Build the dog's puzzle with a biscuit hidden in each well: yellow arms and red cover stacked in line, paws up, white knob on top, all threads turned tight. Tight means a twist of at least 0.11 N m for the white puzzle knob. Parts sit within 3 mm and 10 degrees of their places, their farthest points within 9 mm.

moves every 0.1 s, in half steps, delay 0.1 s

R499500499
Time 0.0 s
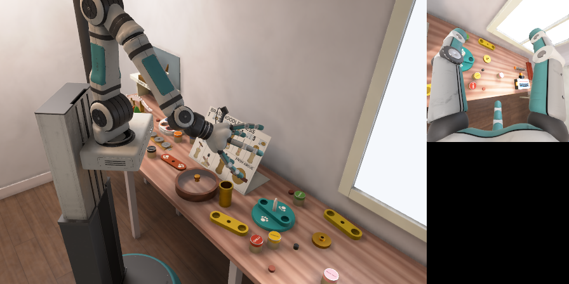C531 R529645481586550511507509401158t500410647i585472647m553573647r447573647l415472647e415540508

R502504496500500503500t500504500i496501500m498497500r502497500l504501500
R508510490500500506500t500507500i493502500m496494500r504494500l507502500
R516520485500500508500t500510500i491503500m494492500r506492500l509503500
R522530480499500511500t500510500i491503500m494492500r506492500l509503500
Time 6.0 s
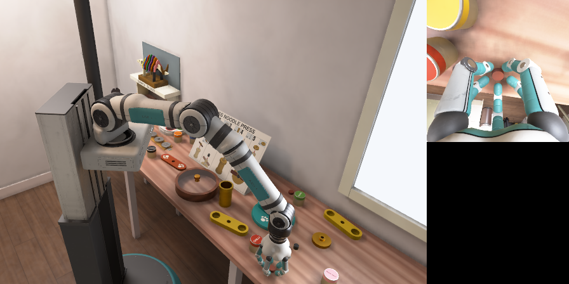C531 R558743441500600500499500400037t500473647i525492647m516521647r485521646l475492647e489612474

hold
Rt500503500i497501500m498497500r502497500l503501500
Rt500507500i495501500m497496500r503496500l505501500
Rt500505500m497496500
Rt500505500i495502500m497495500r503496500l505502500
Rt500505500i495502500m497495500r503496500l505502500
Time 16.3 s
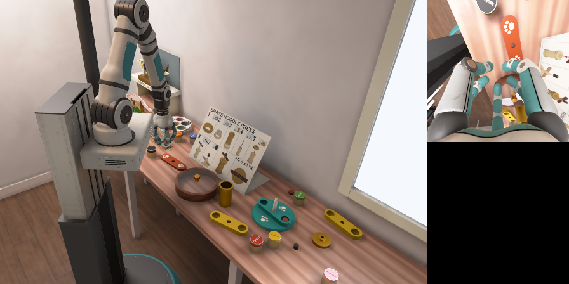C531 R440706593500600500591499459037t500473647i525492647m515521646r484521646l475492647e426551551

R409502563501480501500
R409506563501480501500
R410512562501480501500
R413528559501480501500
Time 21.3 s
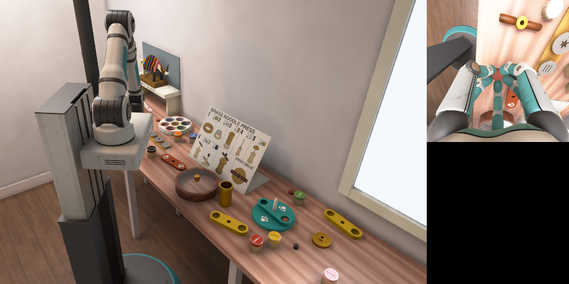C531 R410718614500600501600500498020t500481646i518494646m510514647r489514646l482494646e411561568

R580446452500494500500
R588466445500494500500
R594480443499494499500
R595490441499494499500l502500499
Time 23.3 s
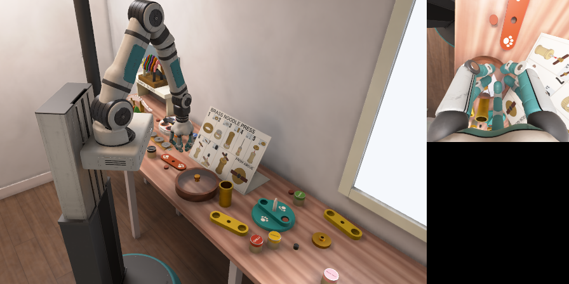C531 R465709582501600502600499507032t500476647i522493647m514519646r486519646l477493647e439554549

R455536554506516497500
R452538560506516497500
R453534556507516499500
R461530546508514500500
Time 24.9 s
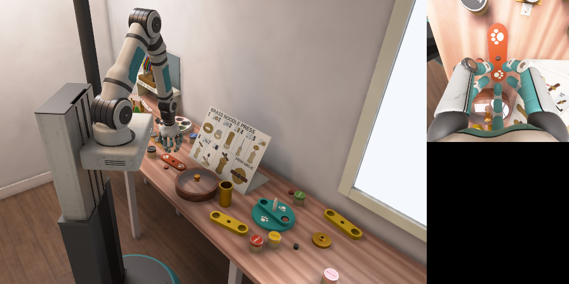C531 R451722598504599509599497486037t500474647i525492647m516522647r484522647l475492647e435562560

B509449500
B510444500
B509445500
B508451500
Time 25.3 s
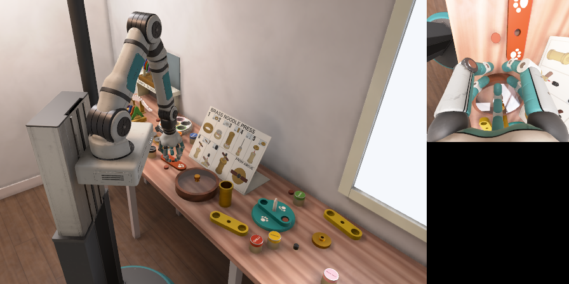C531 R455721573504599510599497486037t500474647i525492647m516522647r484522647l475492647e438562538

B506462500
B504476500
hold
hold
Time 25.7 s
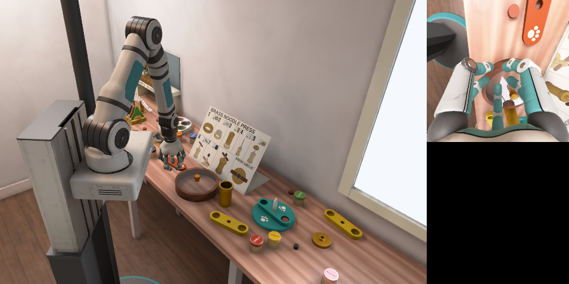C531 R457721562504599510599497486037t500474647i525492647m516522647r484522647l475492647e440563527

hold
hold
hold
hold
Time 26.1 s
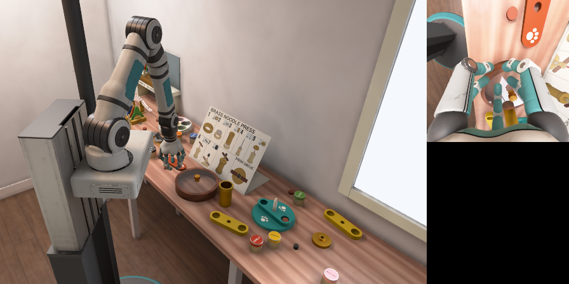C531 R456722564504599509599497486037t500474647i525492647m516522647r484522647l475492647e440563527

hold
hold
R493500507499504501500
R485502519497508503500
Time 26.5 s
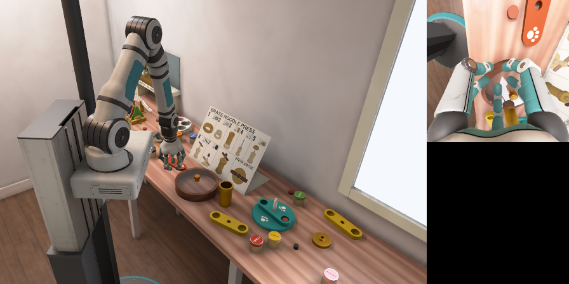C531 R456722564504600509599497485037t500474647i525492647m516522647r484522647l475492647e440563527

R476504533497512503500
R467506544496516504500
R456506556496516504500
R451508563496516504500
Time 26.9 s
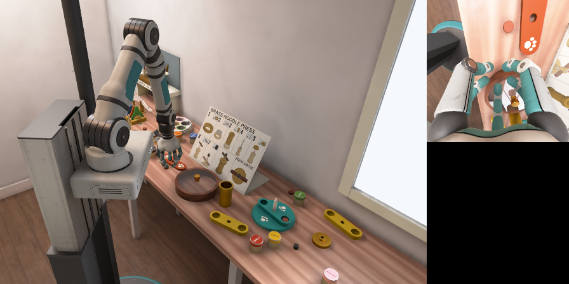C531 R450723571503600506597499476037t500474647i525492647m516522647r484522647l475492647e437565531

R453508561496516504500
R459506553494516503500
R470504541494514503500
R479504527497510503500
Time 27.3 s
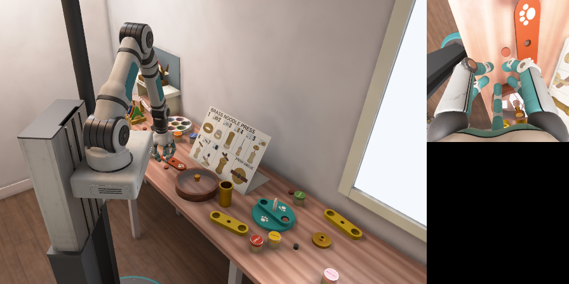C531 R441725584501600501594499465037t500474647i525492647m516522647r484522647l475492647e431570537

R489502512
R497500503500502500500
hold
hold
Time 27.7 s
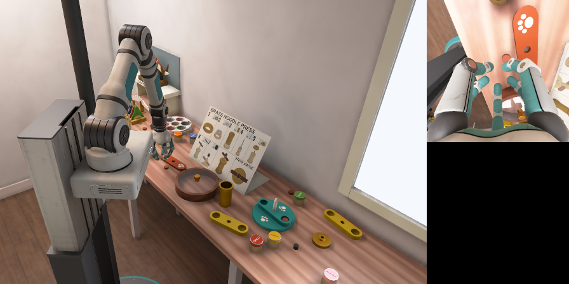C531 R439725587500600500592500462037t500474647i525492647m516522647r484522647l475492647e430572540

hold
R507522502503500497500
R512546508506500495500
R516560512507500493500
R516560515507500493500
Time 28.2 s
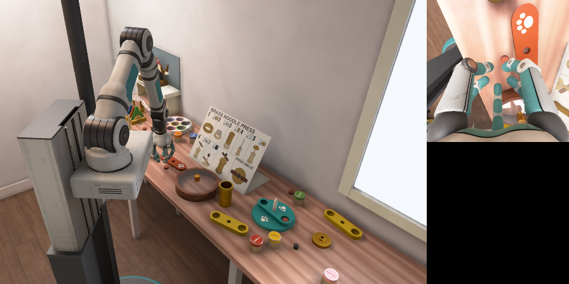C531 R441732588503600502592498462037t500474647i525492647m516522647r484522647l475492647e431578544

R514552512
R511538509
R506524503
R501514499
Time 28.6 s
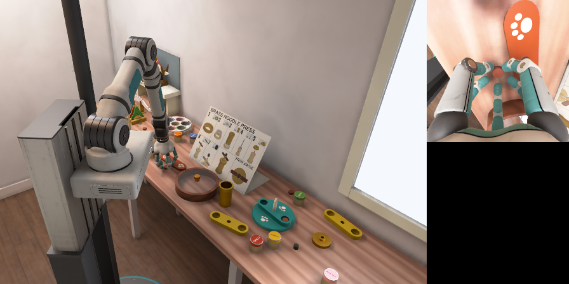C531 R444742591505600504592497462037t500474647i525492647m516522647r484522647l475492647e432586549

R500506497
hold
hold
Rt500502500i498501500m499499500r501499500l502501500
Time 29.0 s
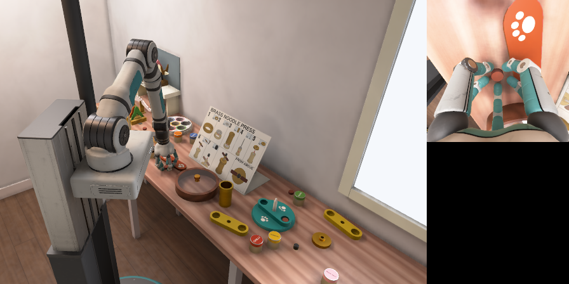C531 R444744591505600505592497462037t500474647i525492647m516522646r484522647l475492647e432587549

Rt500506500i495502500m497496500r503496500l505502500
Rm495493500
Rt500506500i495502500m497496500r503496500l505502500
Rt500505500i494502500m497496500r503496500l506502500
Rm498497500r503496500
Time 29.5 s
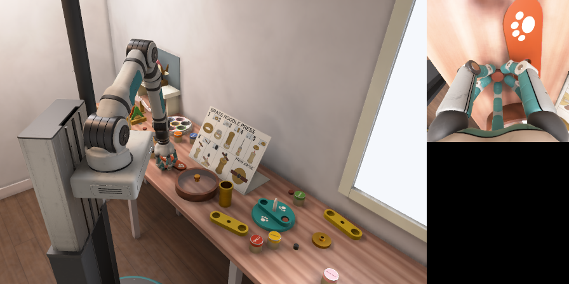C531 R444744591505600505592497462026t500480647i520494647m512517647r487518647l480494647e432587549

Rt500502498i497501498m498497498r502498498l503501498
R499492499m498497498r501498498
R499480499l502500498
R500458497t500501500i499500499m498498499
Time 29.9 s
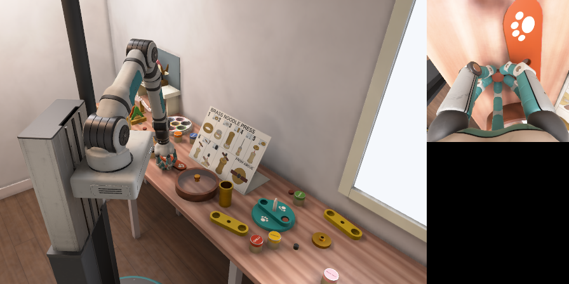C531 R444743591505600505592497462023t500481646i518494647m512516647r488516646l482494647e432586549

R502438496500498500500
R506416495504496499500
R510400491509492498500
R521394484514490495500
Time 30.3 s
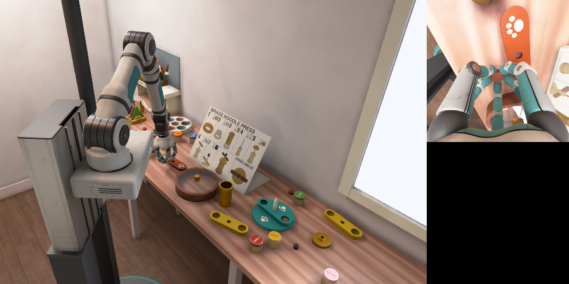C531 R445728590506600507593497464023t500481647i518494646m512516647r488516646l482494646e431572539

R531396478516488494500
R544402471515486492500
R559414463513486491500
R572432454513486488500
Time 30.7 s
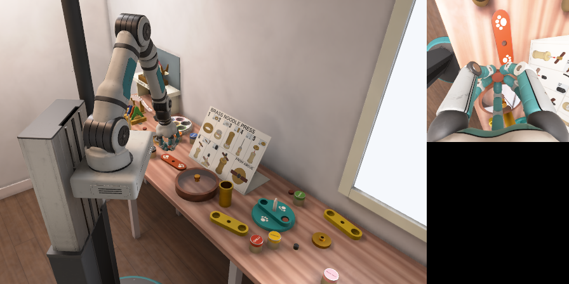C531 R452707586509598519596496472023t500481647i518494646m512516647r488516646l482494646e432556521

R582450448511488488500
R591470445508488485500
R595486444505488485500
R596494443502488485500
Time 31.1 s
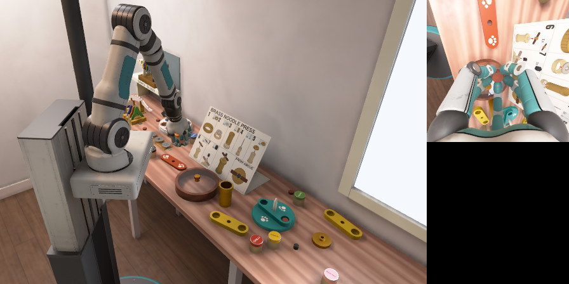C531 R468698577515595527597490480023t500481647i518494646m512516647r488516646l482494646e435551512

R597496440499488484500
R597498440497488484500
R599498440494490487500
R601496441492490488500
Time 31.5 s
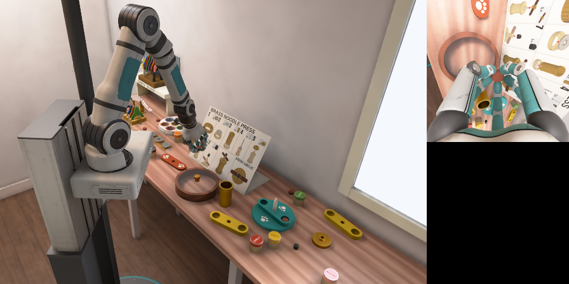C531 R490698563524593528597478489023t500481647i518494646m512516647r488516646l482494646e444551506

R601494441489488491500
R601496439488488492500
R600496437488488495500
R598498439485488498500
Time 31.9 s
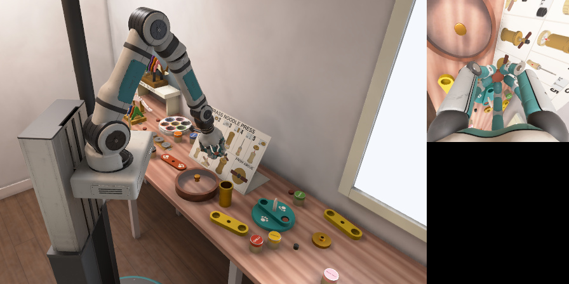C531 R511697551528593523596472499023t500481647i518494646m512516647r488516646l482494646e453553501

R598498441484488501500
R597500440484488503500
R595498441484488506500
R594502443484488506500t500502499m498497499r501499500l501501500
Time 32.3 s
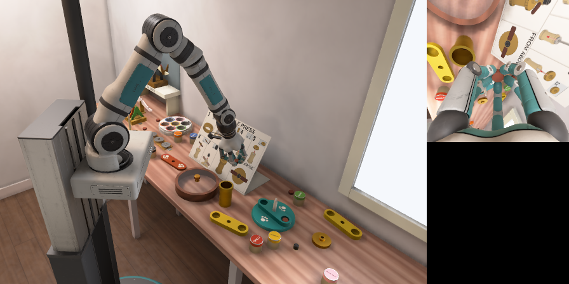C531 R530698540525596516596474509023t500481647i518494646m512516647r488516646l482494646e461556499

R595510444484488509500
R592522444485486513500
R586536449486486515500
R566550460489486515500
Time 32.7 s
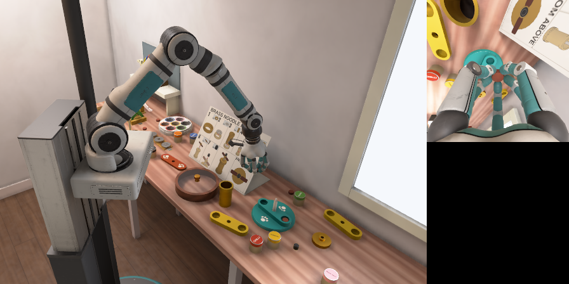C531 R552701527514599506596485523023t500481647i518494646m512516647r488517647l481494647e478569496

R542558472491488517500
R522554486492490515500
R507540496495490512500
R499520499
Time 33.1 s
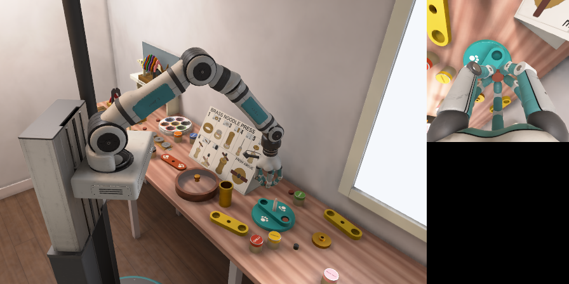C531 R561712522503600501595497531023t500481647i518494646m512516647r488517647l481494647e487581497

R496506498
hold
R499498499
hold
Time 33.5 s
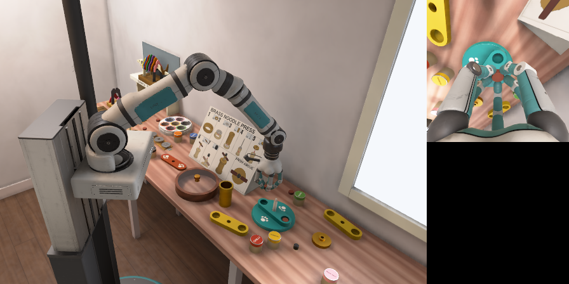C531 R560715522500600500594500533023t500481647i518494646m512516647r488517647l481494647e489584497

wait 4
R496498498
Rm498498498l502501498
R496496498
hold
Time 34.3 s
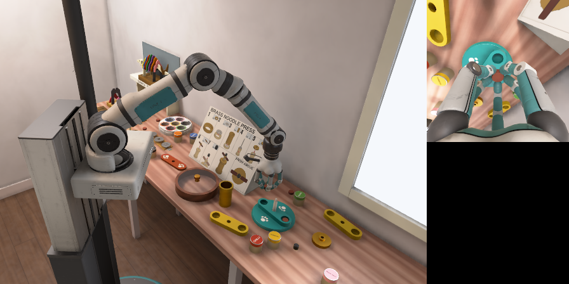C531 R560715522500600500594500533023t500481647i518494646m512516647r488516647l481494646e489584497

hold
hold
R497500497
hold
hold
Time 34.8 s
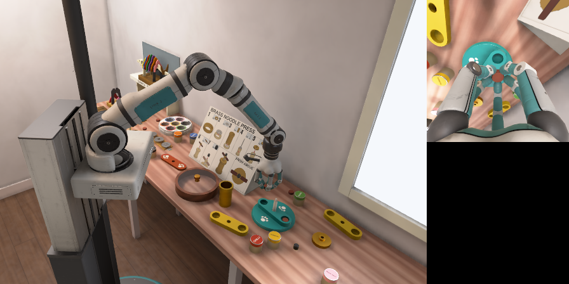C531 R560715522500600500594500533023t500481647i518494646m512516646r488516647l481494646e489584497

hold
R499522499r501498499l502500500
R499546499
R499564499
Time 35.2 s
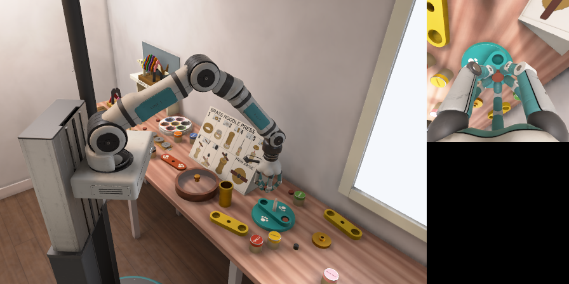C531 R560720522500600500594500533023t500481647i518494646m511516646r488516647l481494647e490587498

R499564499
R496556498
R496540498
R497526497
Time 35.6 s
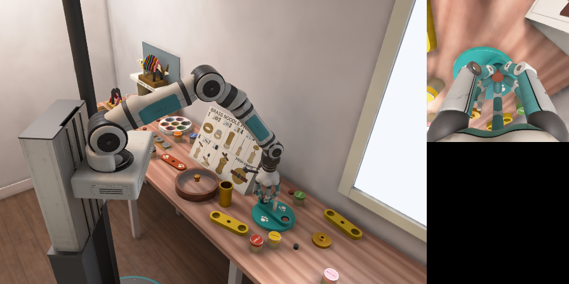C531 R560731522500600500594500533023t500481647i518494646m511516646r488516647l481494647e493594499

R499516499m499498499l501500499
R499508499t500501500i499500500m500499500r500499500l501500500
R499502499t500499500i501500500m500501500r500501500l499500500
Rm500501500r499501500
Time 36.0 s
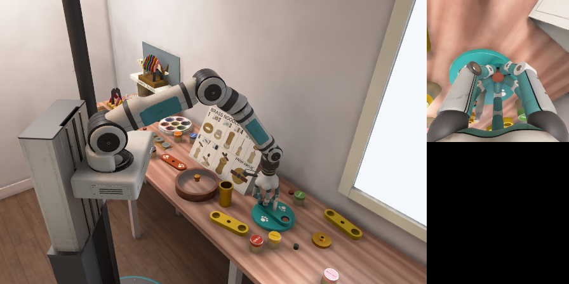C531 R560735522500600500594500533023t500481647i518494646m512516647r488516647l481494647e495597499

R497498497t500499500i501500500m501501500r499501500l499500500
Rt500499500i502499500m501501500r499501500l498499500
Rt500496500i503499500m502503500r498503500l496499500
R499498499t500492500i507498500m504505500r496505500l493498500
R499496499t500491500i508497500m505506500r496506500l493497500
